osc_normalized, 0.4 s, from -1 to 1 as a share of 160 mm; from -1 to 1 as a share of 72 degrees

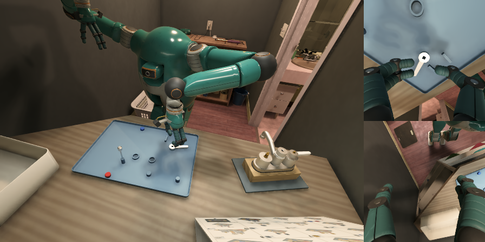R 291 -241 310, 0 1 -100, 0 100 1, 126, tips 0 -75 146, 12 74 147, -12 74 147. L 385 328 58, 0 0 -100, -45 -89 0, 37, tips 0 28 129, 12 -26 131, -12 -27 131. Base. Camera 783 594 545, -67 -39 -63, -55 83 7

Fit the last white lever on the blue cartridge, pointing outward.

[0.000, 0.000, 0.000, 0.000, 0.000, 0.000, -1.00, 0.000, 0.000, 0.000, 0.000, 0.000, 0.000, 0.000, 0.000, 0.000, 0.000, 0.000, -0.022, 0.000, -0.001, -0.234, 0.41, 0.000, 0.000, 0.000, 0.000, 0.000, 0.000, 0.000, 0.000, 0.000, 0.000, 0.000, 0.000]
